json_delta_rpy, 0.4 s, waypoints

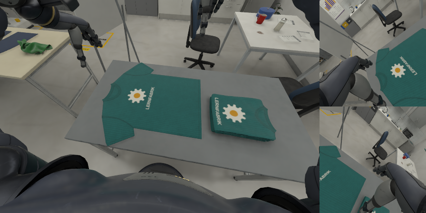R 571 -62 1308, 0 0 -100, 100 0 0, 96, tips 15 -12 123, 21 106 124, 4 106 125, -13 107 122, -28 104 102. L 457 303 1240, 0 0 -100, -100 0 0, 96, tips 15 12 123, 21 -106 124, 4 -106 125, -13 -107 122, -28 -104 102. Base. Head 8 57. Camera 119 10 1481, 53 8 -84, 15 -99 0

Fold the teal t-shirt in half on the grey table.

{"right": {"position": {"x": 0.0, "y": 0.0, "z": 0.1}}, "left": {"position": {"x": 3.0, "y": 15.2, "z": -27.9}, "thumb": {"thumb_x": 0.0, "thumb_y": -4.5, "thumb_z": 1.5}, "index": {"index_x": 0.0, "index_y": 3.0, "index_z": 1.0}, "middle": {"middle_x": 0.0, "middle_y": 2.9, "middle_z": 0.0}, "ring": {"ring_x": 0.0, "ring_y": 3.1, "ring_z": 0.0}, "little": {"little_x": 0.0, "little_y": 1.0, "little_z": 1.0}}, "base": {"forward": 0.3, "left": 0.0, "turn_left": 0.0}}
